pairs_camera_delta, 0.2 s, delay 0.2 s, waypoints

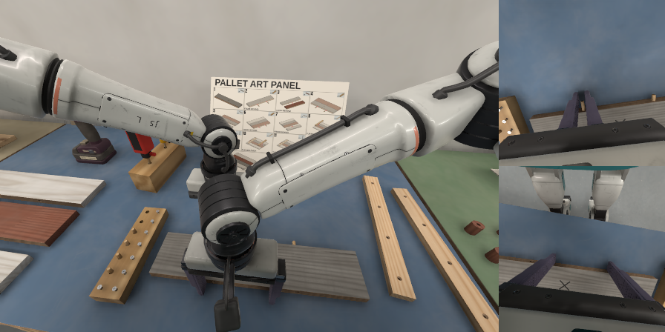R -25 245 390, 0 77 64, -99 -8 9, 128. L -60 152 503, -1 79 62, 99 8 -9, 15. Base. Head 0 40. Camera 454, 0 -77 -64

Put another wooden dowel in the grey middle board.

R: position x=-1 y=-1 z=+0 rotation rx=+0.8 ry=+0.2 rz=+0.1 | L: position x=+0 y=-3 z=+3 rotation rx=+1.6 ry=+0.0 rz=-0.6 | base forward=+0 left=+0 turn_left=+0.0 | head pan=-0.1 tilt=+0.0
